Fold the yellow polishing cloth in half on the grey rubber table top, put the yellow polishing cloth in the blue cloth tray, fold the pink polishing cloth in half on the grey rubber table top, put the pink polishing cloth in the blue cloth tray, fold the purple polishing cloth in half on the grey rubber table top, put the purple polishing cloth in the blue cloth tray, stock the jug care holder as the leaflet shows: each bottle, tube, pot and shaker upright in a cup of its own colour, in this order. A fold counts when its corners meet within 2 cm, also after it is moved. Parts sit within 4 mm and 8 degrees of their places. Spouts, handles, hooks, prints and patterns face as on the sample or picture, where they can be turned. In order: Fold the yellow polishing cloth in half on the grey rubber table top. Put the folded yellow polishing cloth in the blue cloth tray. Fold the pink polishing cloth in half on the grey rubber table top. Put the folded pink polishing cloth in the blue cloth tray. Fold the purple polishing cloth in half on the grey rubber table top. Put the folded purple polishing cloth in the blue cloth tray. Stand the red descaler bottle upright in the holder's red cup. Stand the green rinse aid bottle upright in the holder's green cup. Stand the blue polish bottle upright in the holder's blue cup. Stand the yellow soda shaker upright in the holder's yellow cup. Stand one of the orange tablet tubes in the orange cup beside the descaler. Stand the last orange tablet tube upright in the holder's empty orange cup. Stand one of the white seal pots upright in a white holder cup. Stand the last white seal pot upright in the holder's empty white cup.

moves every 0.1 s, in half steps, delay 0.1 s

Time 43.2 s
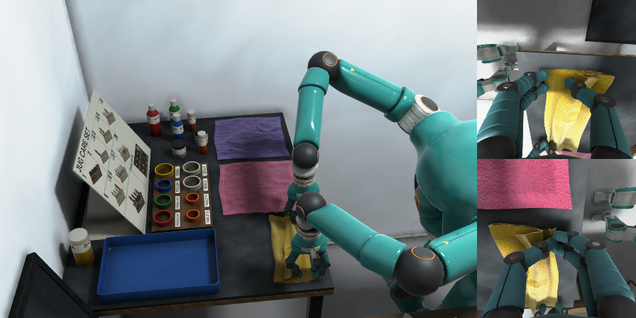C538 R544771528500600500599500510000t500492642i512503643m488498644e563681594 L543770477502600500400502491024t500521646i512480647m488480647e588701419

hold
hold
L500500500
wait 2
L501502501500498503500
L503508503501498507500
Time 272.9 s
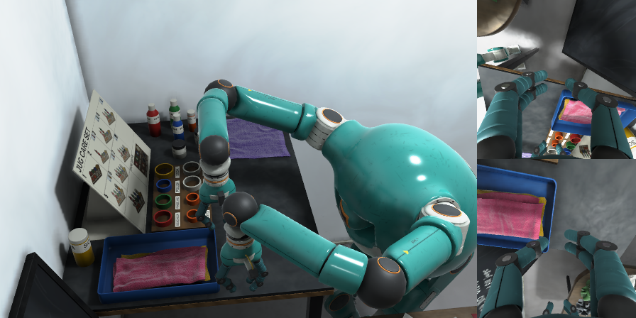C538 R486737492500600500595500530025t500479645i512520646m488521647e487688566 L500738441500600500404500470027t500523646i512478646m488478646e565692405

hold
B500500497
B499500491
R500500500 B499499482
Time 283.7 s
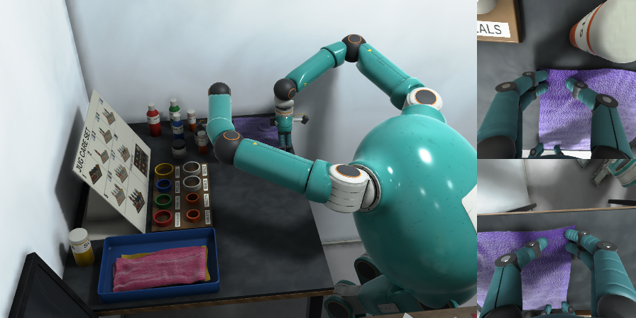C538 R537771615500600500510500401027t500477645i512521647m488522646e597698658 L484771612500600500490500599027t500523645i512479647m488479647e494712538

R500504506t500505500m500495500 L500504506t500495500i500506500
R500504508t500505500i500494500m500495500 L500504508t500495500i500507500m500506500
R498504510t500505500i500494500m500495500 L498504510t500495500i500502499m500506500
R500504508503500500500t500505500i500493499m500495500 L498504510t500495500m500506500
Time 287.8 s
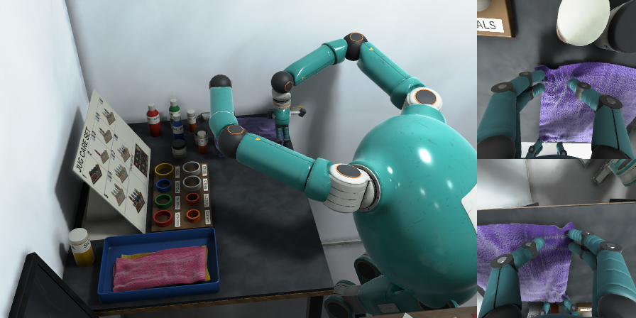C538 R534766620500600500510500401037t500472645i512526646m488527647e598697658 L485767616500600500490500599036t500527645i512474646m488473647e496710543

R499500501 Lm500501500
L501500501
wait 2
R500504500 L500504500
R500510500 L501510501499500499500
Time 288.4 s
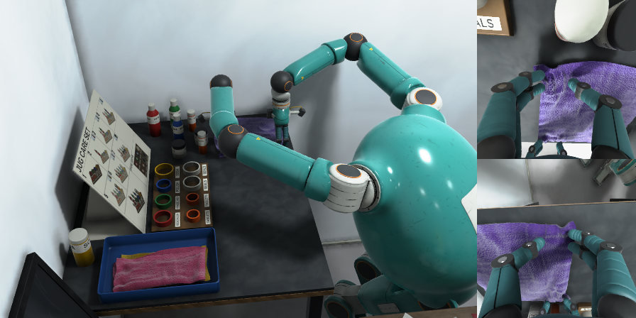C538 R534766620500600500510500401036t500473645i512526646m488526647e598697658 L485767617500600500490500599036t500527645i512474646m488474647e497710543

R501514499499500499500 L500514503
R501514499 L500514503
R500512500 L499512501
R500510500 L499510501499502499500
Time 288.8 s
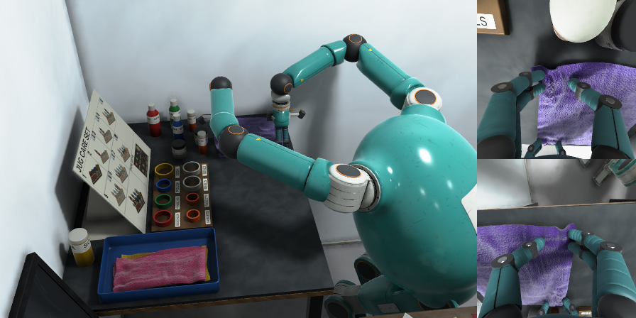C538 R534769620500600499510499401036t500473645i512526646m488526647e598699658 L485770617500600499490501599036t500527645i512474646m488474647e497712544

R500506500
hold
hold
hold
R500504500 L500504500
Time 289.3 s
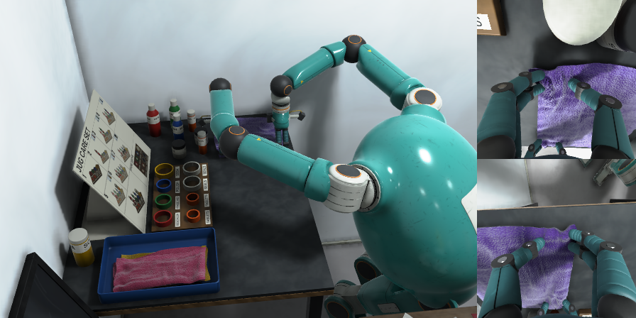C538 R534770620500600500510499401036t500473645i512526646m488526647e597699658 L485771617501600498491502600036t500527645i512474646m488474647e497712545

R500506500 L500506500
R500506500 L500506500
R501508499 L500508500
Rt500500501 Lm500499500
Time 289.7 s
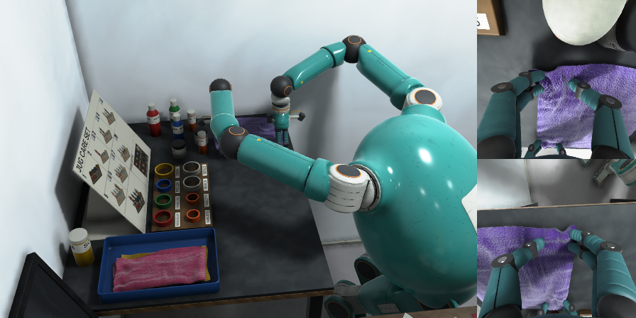C538 R534771620500600500510500401036t500473645i512526646m488526647e597700658 L485772617501600499491501600036t500527645i512474646m488474647e497713544

R500506500499500499500i500500501 L500508500
Rm500501500 Lt500500501
Li500499501
Ri500501500
L500510500
hold
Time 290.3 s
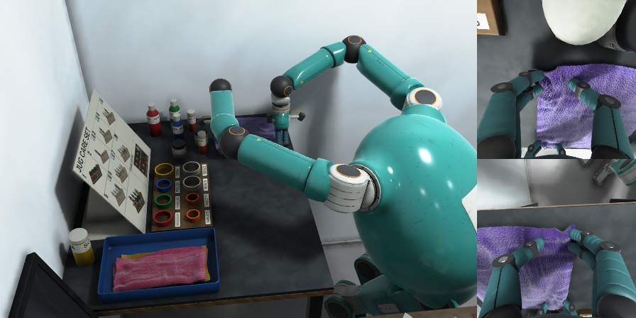C538 R534771620500600500510500401036t500473646i512526646m488526646e597700658 L485771617501600499490501600035t500526646i512474646m488474646e497713544

Lt500501500
hold
R500508500500500500500 L500510500497500500500
R501508499503500500500 L500508500t500502500
Rt500499500
Lm500500501
hold
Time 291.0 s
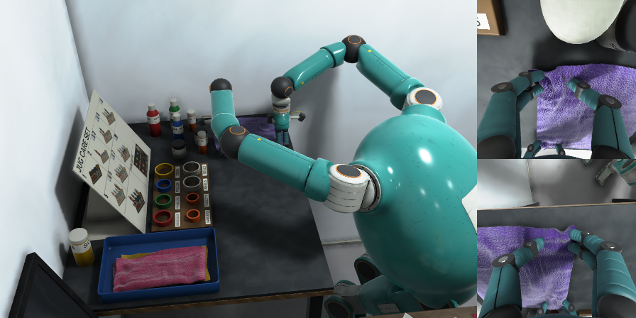C538 R534771620500600501510501401036t500473646i512525646m488525646e597699658 L485772617500600498490502600036t500527645i512474647m488474646e498713545

Ri500502501m500502501 L500510500
hold
Lt500502501m500499500
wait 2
R500506503t500505500i500496501m500496501 L499508501t500496500i500505500m500505500
R500506506499500499500i500496500m500496500 L499508504497500500500
R500508508t500505500i500495500m500495500 L498508507t500495500
R500508511t500505500i500494500m500494500 L500508508t500495500i500506500m500506500
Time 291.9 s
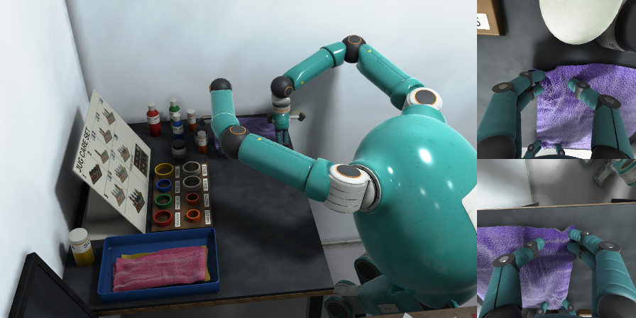C538 R534771620500600500510500401033t500475646i512525647m488525647e597699658 L485772618500600497490503599033t500525645i512475647m488475647e498713546

R500506511t500506500 L500508508t500495500i500506500
R500508511i500499500m500493500 L498508510t500495500i500506500m500502499
R500508511t500506500i500499499m500492499 L498508510t500495500i500506500
R498508513t500506500m500497499 L498508510t500495500i500506500
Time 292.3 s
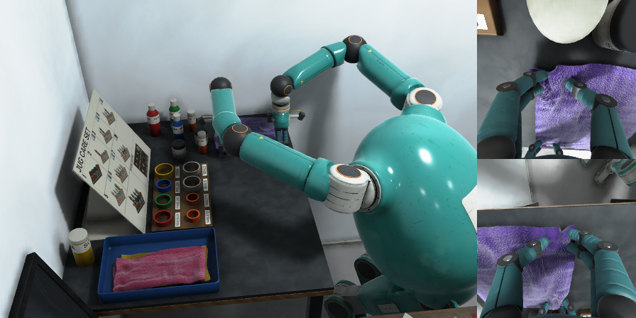C538 R534770621500600500511500401027t500480646i512524648m488523648e598700658 L485771619500600496491504599026t500520646i512480647m488473648e500713548

R498508513t500506499 L498508510t500495500i500503499m500502499
R498506513t500506500 L500508511t500495500
R500506511t500506500m500496499 L500508511t500494500
R500508511t500505500m500497499 L498508510t500495500i500504499
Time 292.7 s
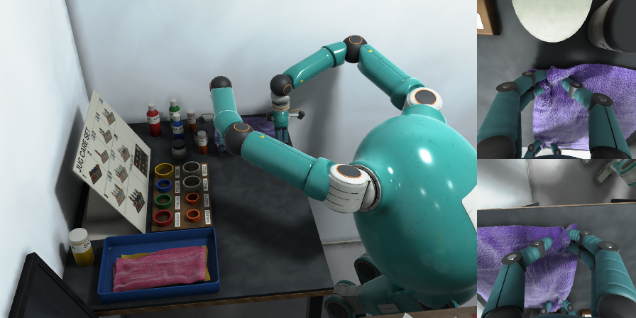C538 R534771622500600500511500401021t500486646i512523647m488524648e598700659 L485771620500600496490504599022t500516646i512477648m488476646e501713550

Rt500506500 Lt500495500i500504499
R500506506t500506499 Lt500494500
Rt500506499m500498499 L500506503t500494500
Rt500507499 Lt500494499i500504499
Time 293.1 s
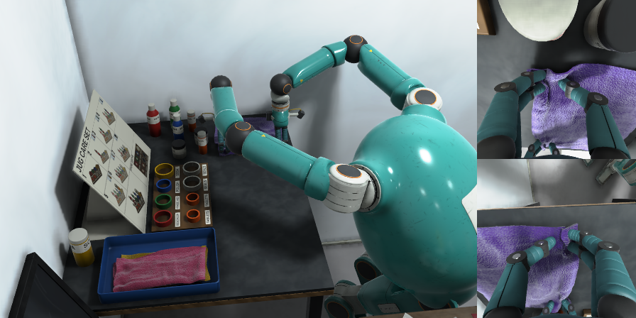C538 R534771623500600500510500401016t500491646i512524647m488524647e599700659 L485771621500600496490504599019t500511646i512476648m488475647e501713550

Rt500506497i500496499m500496499 Lt500493499i500503499
Rt500510495i500491498m500491498 Lt500493499
Rt500514493i500488497m500488497 Lt500496498i500505499m500502500
Rt500510495 L500508500t500492496i500509498m500507499
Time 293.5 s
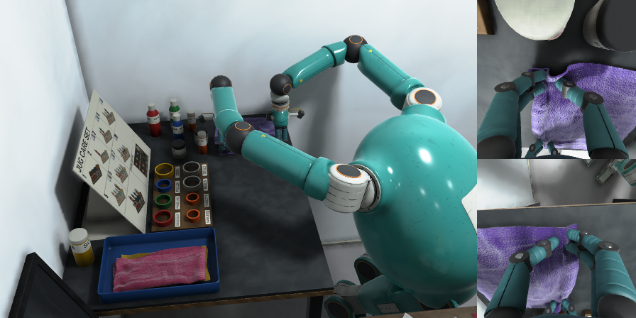C538 R534771623500600500510500401008t500497644i512522646m488521646e598700659 L485771621500600497491503599012t500505646i512477647m488475646e501713550

R500504503i500491497m500491497 Lt500488493i500513496m500511497
Rt500507497i500492498 L499506501t500488493i500514496m500511497
Lt500491495
R500504503
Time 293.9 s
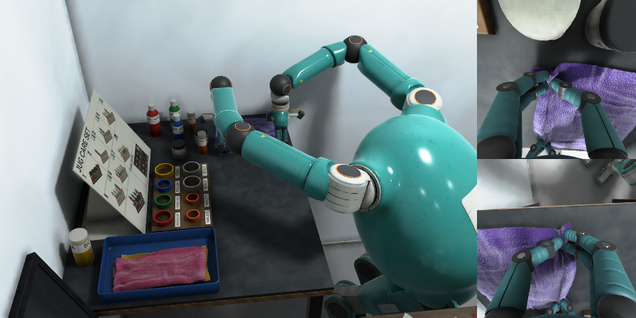C538 R534771623500600500510500401000t500501642i512518645m488518645e598700659 L485772621500600496490504599001t500499643i512481646m488480645e501713550

Rt500507496i500492498
R500502503m500491498 L499502501
R500496503 L499496501
R499488504i500491497 L499488501
R499478504t500508496m500491497 L499478501
R501468501 L500468497
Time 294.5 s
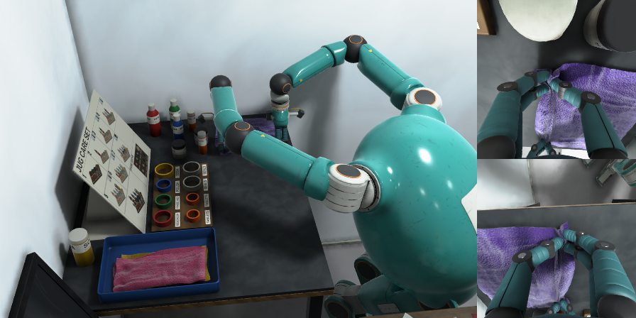C538 R534769624501600500510500401000t500501643i512517646m488517646e599699659 L485770621500600497491503599000t500499642i512483646m488482645e501712550

R501462501 L500462497m500506499
R500458500m500491497 L500456494
R500452497 L502450493501500499500
R502448493 L500450492503500500500t500492496m500506498
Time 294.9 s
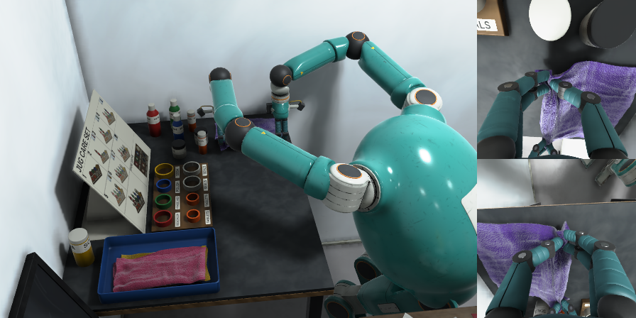C538 R534760624500600500510500401000t500501643i512517646m488517646e600695658 L485761620501600497490503599000t500499643i512483646m488482645e501707549

R502446490499500501500 L502448490503500500500i500510497
R500448492 L503448489503498500500
R503450494 L502448487503498500500m500507498
R501450496500498500500 L502448484503498500500t500491496
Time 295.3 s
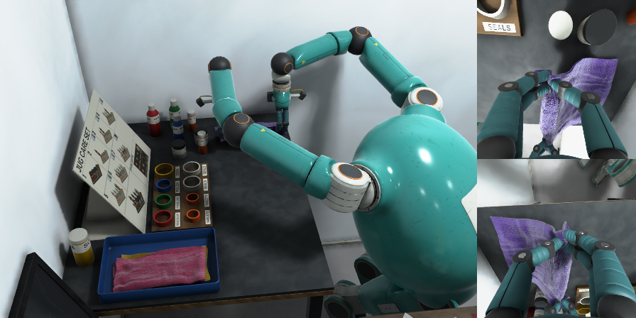C538 R534750622500600500510500401000t500501643i512517646m488517646e601691657 L485751618501600499490501599000t500499643i512483646m488482645e500703546

R501446499500494500500 L505446485500492500500
R504446499500490500500 L507444482500488500500t500491495
R506446500500488500500 L509446480500488500500t500491495i500511496
R507450502501488499500e509474492 L509452478500488500500
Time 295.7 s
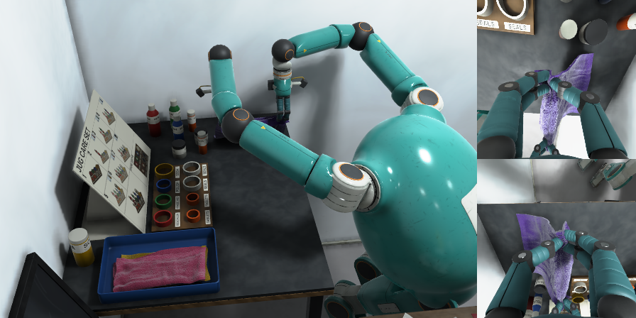C538 R535738622499600500514500401000t500501643i512517646m488517646e602686656 L486739615500600500484500599000t500498643i512483646m488482646e500697543

R507456502500488500500 L510458479499488499500
R507466502500486500500 L510464479499486499500
R506472503500484500500 L512472480500484500500
R504476504500482500500 L513476482500482500500
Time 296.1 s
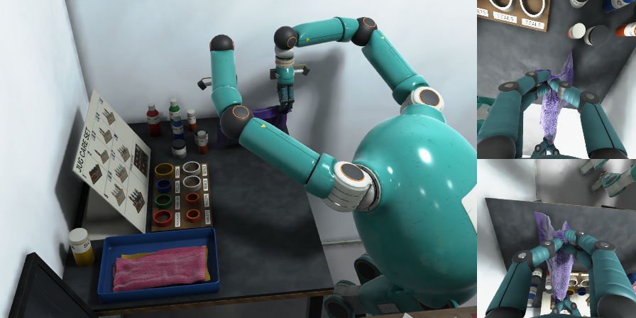C538 R537728622500600500526500403000t500501643i512517646m488516646e603682654 L489729610500600500473500596000t500498643i512483646m488482645e499691538

R506478506500480500500 L514478483500482500500e500476480
R506480509500480500500 L516480485499482499500m500507498e505470479
R506480509500482500500 L517480483499480499500
R505482511500482500500 L519482482500480500500
